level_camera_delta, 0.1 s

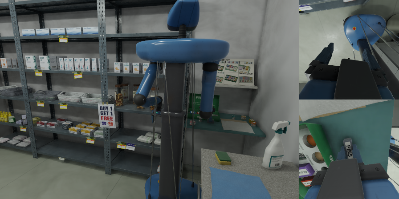R 609 557 1548, 17 98 -6, -31 0 -95, 23. L 87 577 1497, 0 100 0, 84 0 -55, 94. Base. Camera 594, 0 23 97, 100 -2 0

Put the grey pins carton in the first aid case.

R499482500500493498497 L500500500 B500500500
